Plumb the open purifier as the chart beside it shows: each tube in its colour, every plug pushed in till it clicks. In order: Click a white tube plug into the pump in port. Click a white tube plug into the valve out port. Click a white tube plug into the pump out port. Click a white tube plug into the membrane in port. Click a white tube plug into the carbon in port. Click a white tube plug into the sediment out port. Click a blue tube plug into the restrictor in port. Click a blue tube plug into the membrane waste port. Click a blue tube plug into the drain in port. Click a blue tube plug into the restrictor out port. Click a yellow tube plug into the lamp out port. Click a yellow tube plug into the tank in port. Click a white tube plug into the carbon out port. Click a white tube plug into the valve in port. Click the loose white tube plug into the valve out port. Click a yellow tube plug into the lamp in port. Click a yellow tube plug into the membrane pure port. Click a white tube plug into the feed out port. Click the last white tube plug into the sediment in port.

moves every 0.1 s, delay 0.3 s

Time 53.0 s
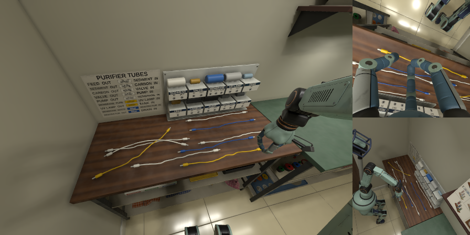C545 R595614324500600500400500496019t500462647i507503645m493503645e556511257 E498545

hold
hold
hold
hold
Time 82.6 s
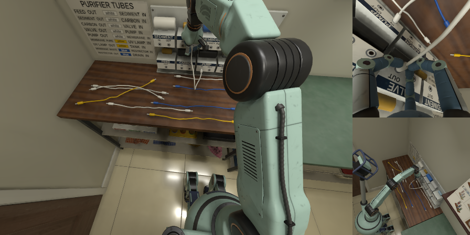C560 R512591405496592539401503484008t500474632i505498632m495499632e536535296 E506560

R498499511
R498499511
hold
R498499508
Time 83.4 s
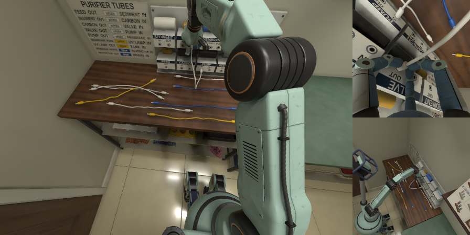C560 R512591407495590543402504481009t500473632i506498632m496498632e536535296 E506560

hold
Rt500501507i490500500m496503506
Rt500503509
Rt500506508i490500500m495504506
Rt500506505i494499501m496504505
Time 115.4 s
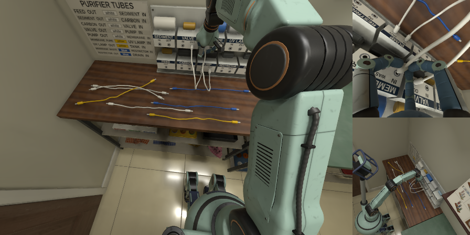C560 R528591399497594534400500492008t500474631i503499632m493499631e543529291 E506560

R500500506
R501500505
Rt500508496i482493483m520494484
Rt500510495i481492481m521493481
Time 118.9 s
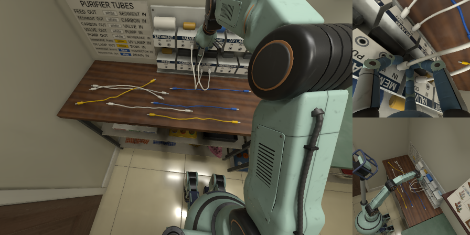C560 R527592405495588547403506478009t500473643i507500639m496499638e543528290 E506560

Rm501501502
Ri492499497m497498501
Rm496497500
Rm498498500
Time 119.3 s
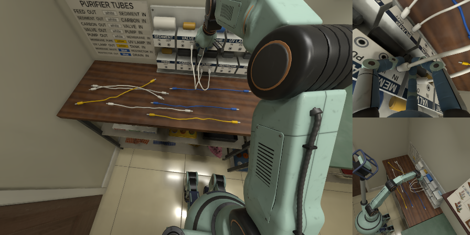C560 R527592406495588547403506478012t500476641i512503647m501505643e543528291 E506560

R498497499
R498487493m499498500
R497475487
R496467483501501500500
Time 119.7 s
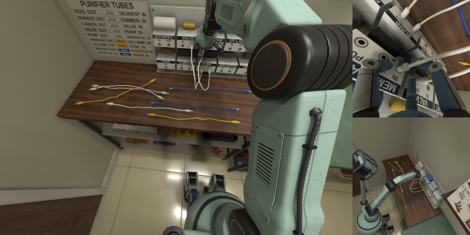C560 R527592406495588547403506478010t500475641i509503646m496503644e543528291 E506560

R496466481500502500500m502501499
R498464481
R498463480500503501500
R496461475499507502500
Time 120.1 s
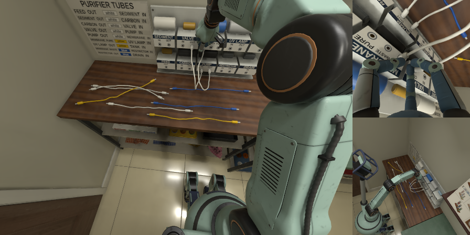C560 R526582400495588548402506479008t500478639i507503645m494501645e544524286 E506560

R493464471499511502500
R490479470498519503500
R488496471498526505500
R487507473497530506500
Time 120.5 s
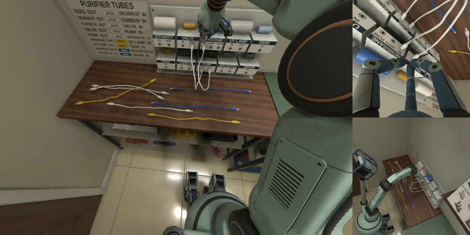C560 R525566390497588547401504487007t500479639i507503645m494502645e544517277 E506560

R487511473497531506500
R487513473497531506500
R487513473498532507500
R488513474498532507500
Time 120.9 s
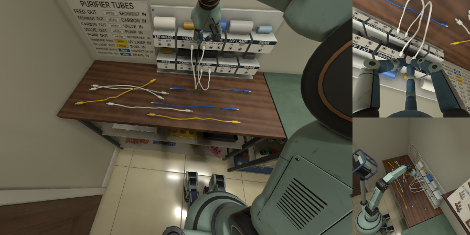C560 R520565378508590544403497525007t500479639i507503645m494502645e542512268 E506560

R489513473497532506500
R489514472497532506500
R488514472497532507500
R489513473497531507500
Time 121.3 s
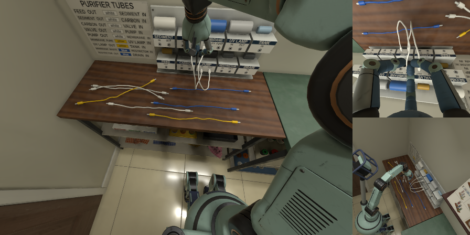C560 R515570366518592535426490566007t500479639i507503645m494502645e540510265 E506560

R490516472497531506500
R491524473497531506500
R491534475498528506500
R495545485498519504500
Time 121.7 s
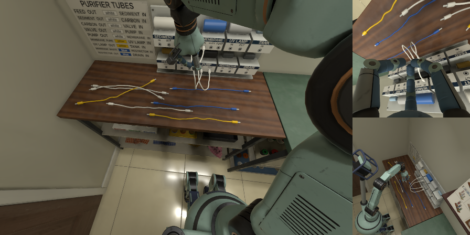C560 R511576353522595521465487593007t500479639i507503645m494502645e539510264 E506560

R499553494499510502500
R500555499499505502500
R500551500500503501500
R500548500500502501500
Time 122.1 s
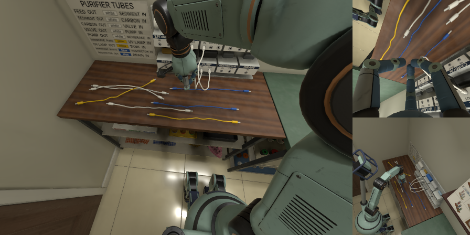C560 R508593344522597511500489599007t500479639i507503645m494502645e538510265 E506560

R500545500500502501500
R501542501500502501500
R501537501500502501500
R500523500
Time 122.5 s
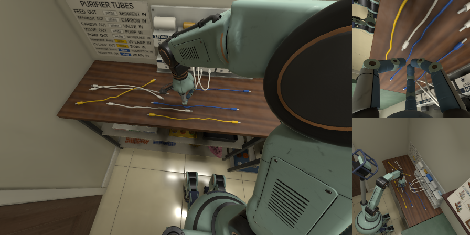C560 R508615344521597509505490599007t500479639i507503645m494502645e535514271 E506560

hold
R500500499
hold
Rt500495504
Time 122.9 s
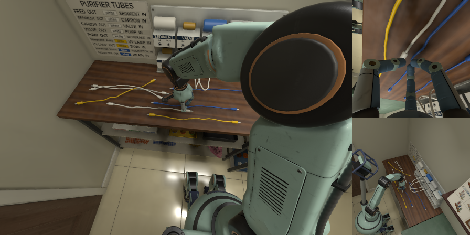C560 R508628344520598508508490599007t500479639i507503645m494502645e532518277 E506560

Rt500485508
Rt500485507
hold
Rt500496501
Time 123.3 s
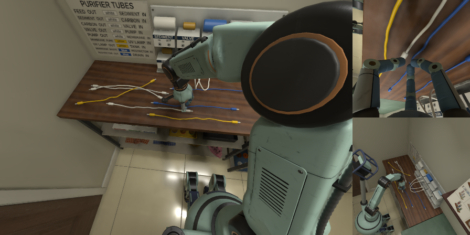C560 R508628344520598509507490599009t500476641i507503645m494502645e532518276 E506560

hold
Rt500499500
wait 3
R502504501497500497500
R505508502494501494500
R505510503492501492500
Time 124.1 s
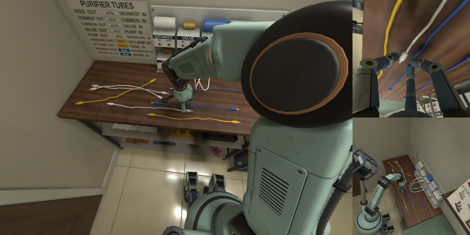C560 R508628344520598509507490599019t500462647i507503645m494502645e532518277 E506560

R505510503493501493500
R503513501496500495500
R501514500
R500509500
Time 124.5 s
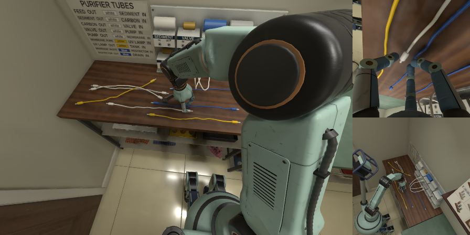C560 R510630344527596501508497600019t500462647i507503645m494502645e530522281 E506560

R500503500
R501502496500502500500
R501501492500504500500
R500501488499505500500
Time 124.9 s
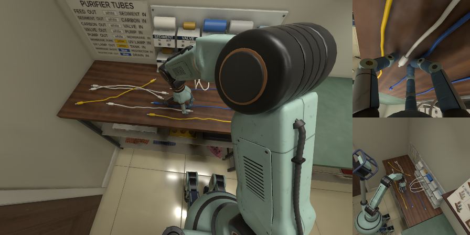C560 R511635345532595498508500600018t500462647i506503645m494502645e528526285 E506560

R500501487499506500500
R500501488500506500500
R500501490500505500500
R500501493
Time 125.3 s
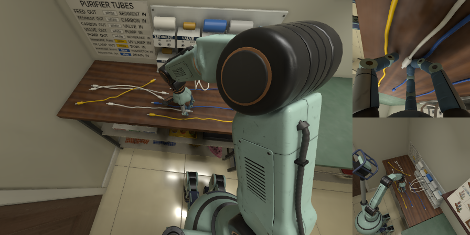C560 R511635342531595496513500599019t500462647i506504645m493502645e528525284 E506560

hold
hold
hold
R499500502504502504500t500499494i494496488m507498488
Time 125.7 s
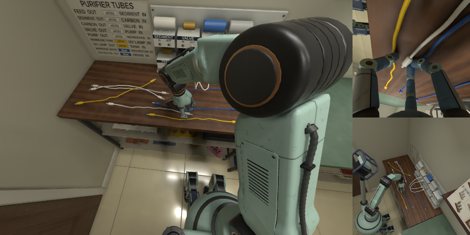C560 R511635338531595494519500598019t500462647i506504645m493502645e528524282 E506560

R498501504509503507500
R499503503509503507500t500499495
R500506501506502505500t500503494
R500509501503501503500t500504495m506500496
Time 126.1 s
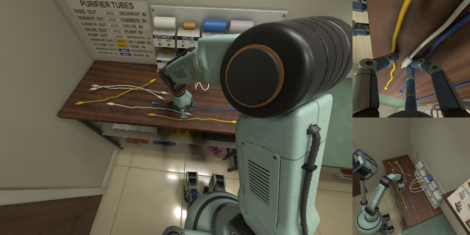C560 R511635338529596496520498598018t500462645i506503643m494502643e529523281 E506560

R500512501i498500496m502502496
R500512501t500502498i497500496m504501496
R501511501t500502498i495498498m507500497
R501510501t500503499m507499498
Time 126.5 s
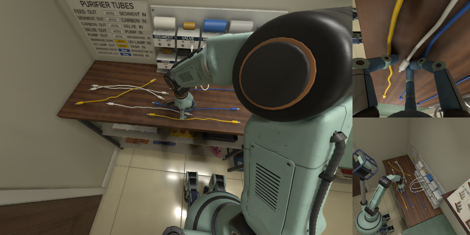C560 R510637339521598504524491597015t500465636i506502637m494500636e531521280 E506560

Rt500503500i496498500
Rt500503500
hold
Rt500499501i498500500m506502498
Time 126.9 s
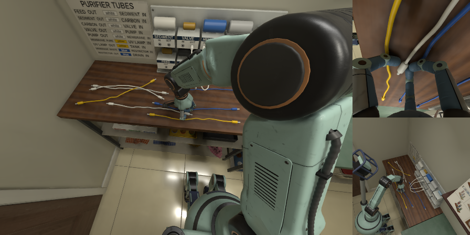C560 R510639340521598505524490597013t500468633i504501633m492499635e531521280 E506560

Rt500504499i491496493m514497490
Rt500511495i484491484m522493481
Rt500516492i478488477m527490473
Rm526492475
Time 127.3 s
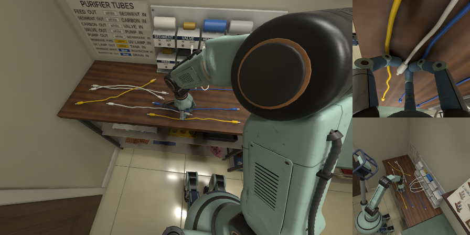C560 R510639340521598505524490597012t500470633i503501632m492499635e531521280 E506560

Rt500513494
hold
hold
hold
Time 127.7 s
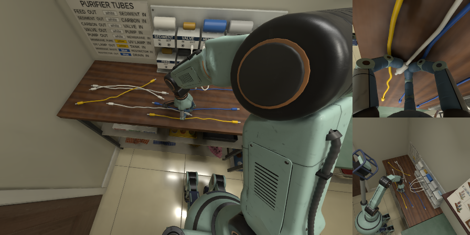C560 R510639340520598505524490597009t500474631i503501631m493498633e531521280 E506560

hold
R502505500499499499500
R501494503499496499500
R500481509499491498500i479489478
R496477519499481498500t500510496i480490480m524492478
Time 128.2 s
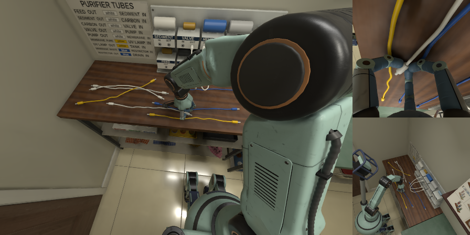C560 R510639340520598505524490597008t500474631i503501631m493498633e531521280 E506560

R493481526499472498500t500506498i484492485m521494484
R492488529499469497500t500507497i483492483m522494482
R493492529500469497500t500509496i481491481m524493479
R492494528500468498500t500511494i480490478m525492476
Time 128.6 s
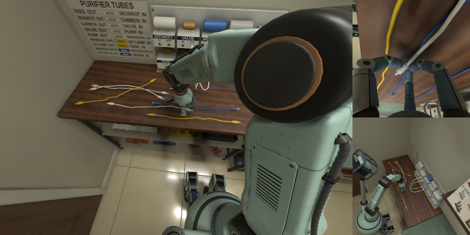C560 R509632344521597508508490599008t500475631i503500632m493498633e531520279 E506560

R493495526500468498500t500512494i479489477m526491475
R493497525500469497500
R492499525500468497500
R492500524500468498500
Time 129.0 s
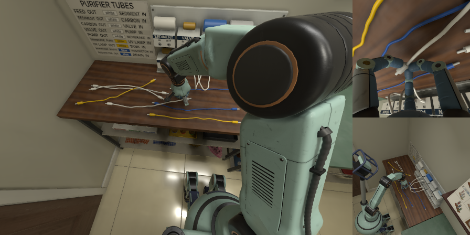C560 R505628356519597516462492592008t500474631i503500632m493498633e530523281 E506560

R493500523500468498500
R494500523500468498500
R495501524500468498500
R496501526500469498500t500510495i480490479m524492478
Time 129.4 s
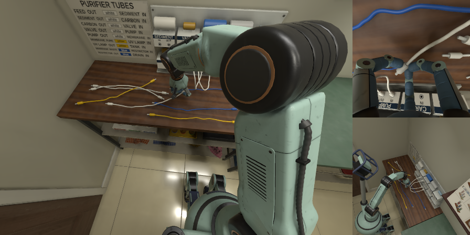C560 R502628367513596523424495565008t500474631i503500632m493498633e529526285 E506560

R497501529500470498500t500509496i482491482m523493480
R499502536500474498500t500507497i484492484m521494483
R502503541500480498500t500508496i482491482m523493480
R504503538500488499500t500510495i480490479m524492478
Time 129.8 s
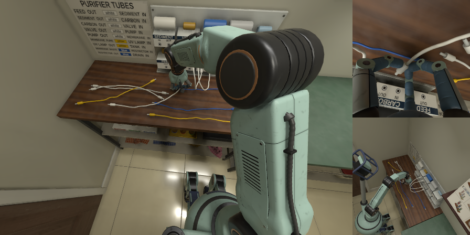C560 R499628378504596527403498524008t500474631i503500632m493498633e529530290 E506560

R503501531501494500500t500512494i479489477m526491475
R502500517t500510495i480490479m524492477
Rt500507498i484493485m521494484
R500500500
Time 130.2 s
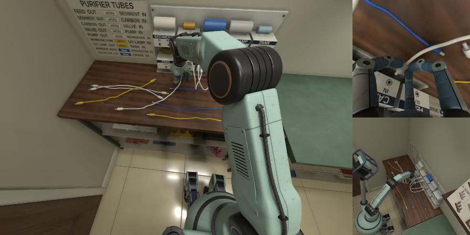C560 R499629394499596527400501494008t500474631i503500632m493498633e529542299 E506560

Rm521494483
Rt500507497
R500499501
R500497502
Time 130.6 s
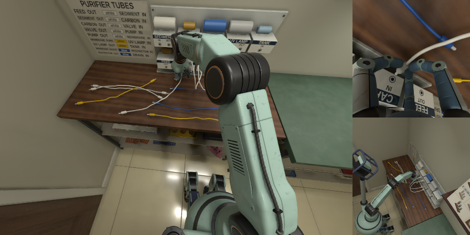C560 R500629398498596528400500492008t500474631i503500633m493498633e529546302 E506560

R500496503
R501496503500500501500
R501496504501500501500
R501496504
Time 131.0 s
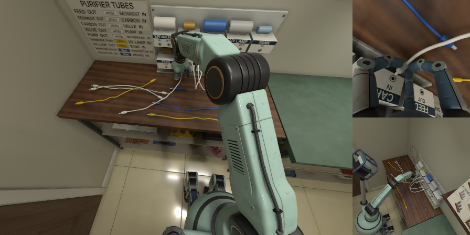C560 R499628399498596528400500492008t500474632i503500633m493498633e529546302 E506560

R500498504
R499501505
R499502505
R499502505
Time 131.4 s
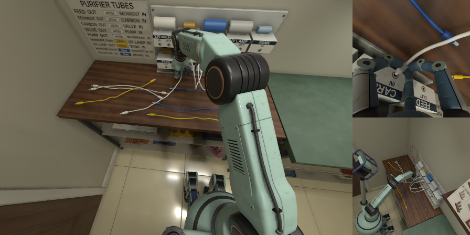C560 R500627400497596529400500492008t500474632i503500633m493498633e529546302 E506560

R500501505
R500500506
R500500504
Rt500508496i483492483m521494482
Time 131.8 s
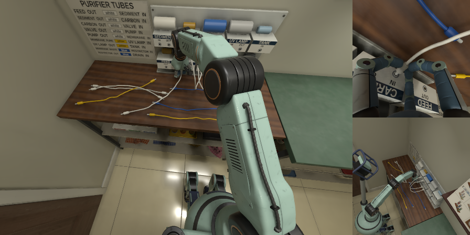C560 R499627402497596528400500492008t500474632i503500633m493498633e528549304 E506560

Rt500510495i481491481m523493479
Rt500511494i479490478m525492476
Rt500512493i478489476m526491474
R501499502501499500500m526491475
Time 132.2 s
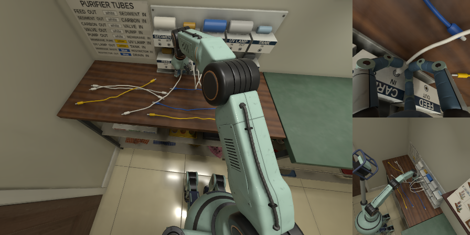C560 R499627404497596528400500492008t500474631i503500633m494498633e528551305 E506560

R500498503502497500500t500512494
R500497503503497500500
R499496504503497500500
R499496504504495500500
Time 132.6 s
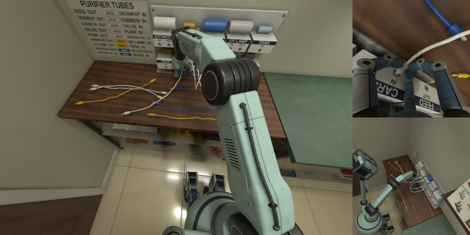C560 R499627404497596529400500492008t500474631i503500633m494498633e528551305 E506560

R499498505506494499500
R499498505506494499500
R499499506506494499500t500513493
R499499507505495499500
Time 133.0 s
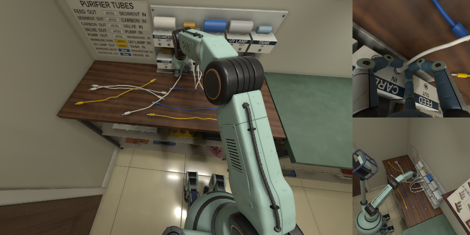C560 R499626405496594533401500487008t500474631i504500633m494498633e529549304 E506560

R499498509
R499498510
R499498511
R499499511
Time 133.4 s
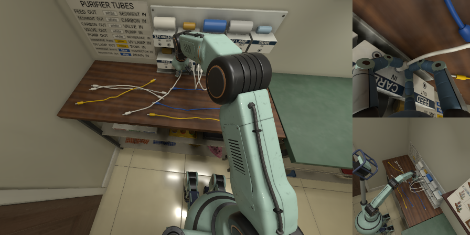C560 R499626406494592539402503480008t500473632i504500633m494498633e529546303 E506560

hold
R499499508
R499499506
R499499504
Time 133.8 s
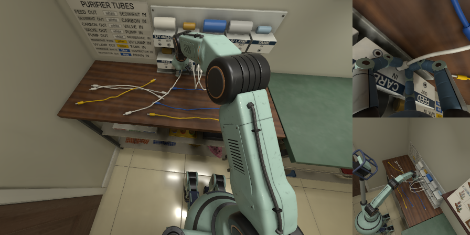C560 R499626408494591541402503479009t500473632i505500633m496497633e529547304 E506560

R499499503
hold
hold
Rt500503504i491498500m503499500
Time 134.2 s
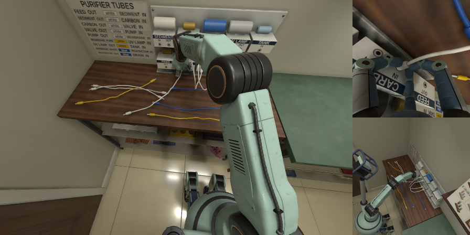C560 R499626407494591541402504478009t500473633i505499633m496497633e530546302 E506560

Rt500504507m493504507
Rt500506508i492498501m491505508
Rt500507505i494499501m489507507
R498502504t500508501i497498502m489506507
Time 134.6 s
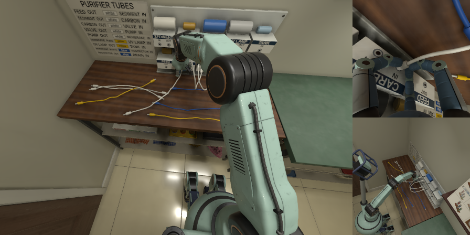C560 R499626407494591541402504478009t500472634i505500634m495497634e530545302 E506560

Rt500505497i498499503m489506506
Rt500503497i499499503m490503504
Ri500499502m490500501
Rt500503498m491496498
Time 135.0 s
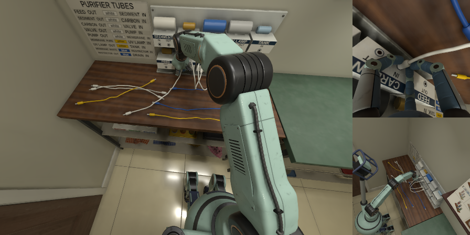C560 R499625407494591541402503479010t500474643i503503640m491501641e530545303 E506560

Rm491494497
Rm490492497
Rm490491500
R498499503m489492502
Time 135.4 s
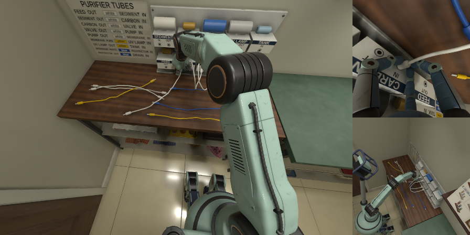C560 R499625407494591541402503479011t500473641i505502644m492502640e530546303 E506560

R498490497499500500500m489493504
R498480489500499499500m491494504
R497475481501497498500m495498504
R497477475502496497500m503505504
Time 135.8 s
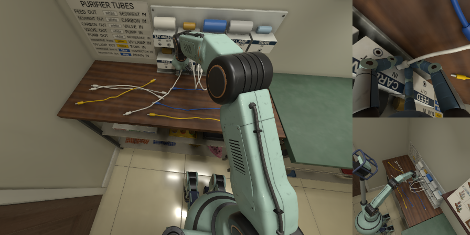C560 R499625407494591541402503478012t500472641i505502644m492498637e530545302 E506560

R497477471503495496500m509508502
R498477470504494495500m510507501
R497475467505492495500m508504501
R496473466506492496500
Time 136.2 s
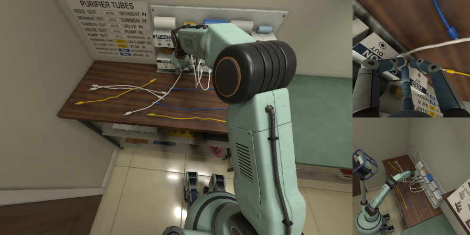C560 R498616399495590543404506474014t500477640i504502644m484495642e531535294 E506560

R496471464507491496500m504501500
R498470463509489496500
R503476463513485495500
R508484464516481493500
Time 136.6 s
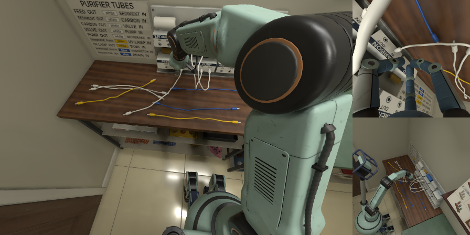C560 R497606386495587550407515465009t500477640i506503645m492501644e534521280 E506560

R511495469515480494500
R514503477512480495500
R516508479509479496500
R518511476507476496500
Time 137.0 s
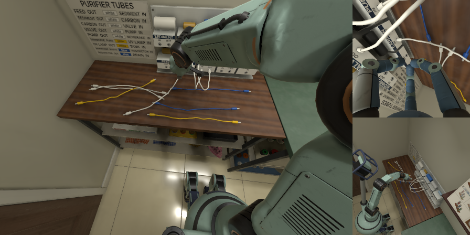C560 R498595370489576564419531450009t500477640i506503645m493501645e542509261 E506560

R519511474504475497500
R519512475500476498500
R518514475495477497500
R519513475491476496500
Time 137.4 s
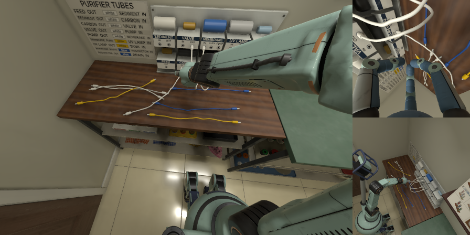C560 R505597360471567569440544433009t500477640i506503645m493501645e548504251 E506560

R520513474488474494500
R520511476485474491500
R519510478484474489500
R518508481483475488500
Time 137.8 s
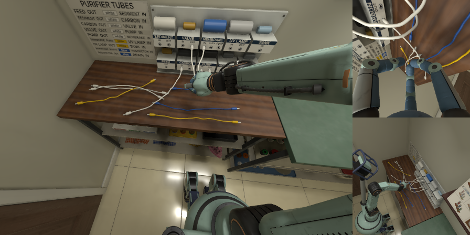C560 R512602348452571552470542414009t500477640i506503645m493501645e551504248 E506560

R516506484483476486500
R514505486484478484500
R512504489486480485500
R507502495492488491500
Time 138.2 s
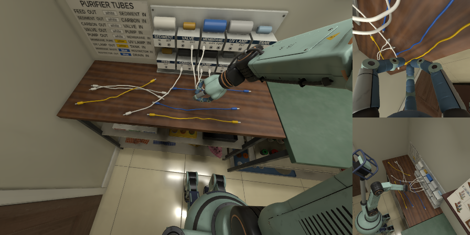C560 R521607336451586515510522403009t500477640i506503645m493501645e551506254 E506560

R501501500497496496500
hold
hold
hold
